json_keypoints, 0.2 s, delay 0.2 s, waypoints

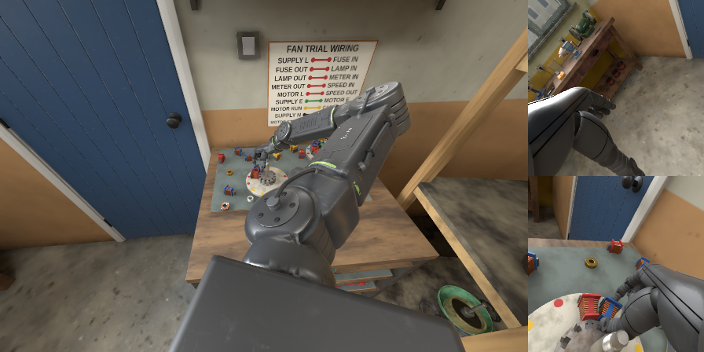R 244 -637 917, 12 23 -97, 87 -50 -1, 15, tips 13 21 104, 13 58 105, 5 38 53, -8 35 47, -18 35 43. L 504 262 1066, 0 0 -100, -100 0 0, 81, tips 13 10 103, 18 -89 104, 3 -90 105, -11 -90 102, -24 -88 86. Base. Head -75 43. Camera 73 -81 1406, 19 -71 -68, -97 -26 0
{"right": {"points": [229.1, -664.3, 1032.6, 228.8, -628.1, 916.9, 259.1, -645.5, 916.7], "thumb": [13.0, 20.5, 104.3], "index": [13.0, 58.5, 104.8], "middle": [5.4, 37.7, 53.0], "ring": [-8.4, 35.3, 46.8], "little": [-18.5, 35.4, 42.8]}, "left": {"points": [504.5, 261.9, 1186.3, 453.9, 262.0, 1066.3, 554.5, 262.0, 1066.2], "thumb": [12.6, 10.3, 103.3], "index": [17.8, -89.0, 104.3], "middle": [3.3, -89.5, 105.3], "ring": [-10.6, -90.1, 102.1], "little": [-23.7, -87.9, 85.8]}, "base": [0.0, 0.0, 0.000], "head": [-1.310, 0.751]}

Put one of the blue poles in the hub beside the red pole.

{"right": {"points": [229.4, -663.7, 1030.9, 226.7, -626.4, 915.1, 261.6, -646.3, 914.9], "thumb": [12.4, 16.2, 104.3], "index": [13.0, 60.5, 104.8], "middle": [5.4, 37.7, 54.0], "ring": [-8.5, 34.5, 47.5], "little": [-18.2, 35.5, 42.9]}, "left": {"points": [503.8, 262.6, 1186.5, 453.4, 262.6, 1066.5, 554.0, 262.6, 1066.5]}, "base": [-0.5, 0.5, 0.000], "head": [-1.294, 0.751]}
